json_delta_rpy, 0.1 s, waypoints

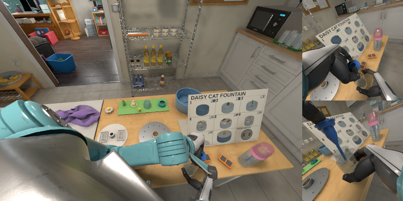R 348 17 55, 41 80 -44, 89 -45 0, 53, tips 16 11 124, 21 79 125, 4 79 125. L 353 17 189, 8 -41 -91, -98 -19 0, 11, tips 18 -29 106, 18 -65 108, 6 -44 68. Base. Head 40 45. Camera 112 52 642, 54 45 -71, 64 -76 0

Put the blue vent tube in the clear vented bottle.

{"right": {"position": {"x": -0.3, "y": 0.0, "z": 0.1}, "rotation": {"roll": -0.3, "pitch": 0.6, "yaw": -0.4}, "grip": 0.40, "thumb": {"thumb_x": -0.4, "thumb_y": 8.0, "thumb_z": -0.9}, "index": {"index_x": -0.1, "index_y": -4.7, "index_z": -0.5}, "middle": {"middle_x": 0.1, "middle_y": -3.0, "middle_z": -0.5}}, "left": {"position": {"x": -0.6, "y": 0.2, "z": -46.9}, "rotation": {"roll": -0.2, "pitch": 0.0, "yaw": 0.1}, "grip": 0.07, "thumb": {"thumb_x": 0.0, "thumb_y": -3.0, "thumb_z": -1.2}, "index": {"index_x": 0.6, "index_y": 3.5, "index_z": -1.3}, "middle": {"middle_x": 0.0, "middle_y": 0.0, "middle_z": -0.3}}, "base": {"forward": -0.1, "left": 0.3, "turn_left": 0.0}, "head": {"pan": -0.5, "tilt": 0.2}}
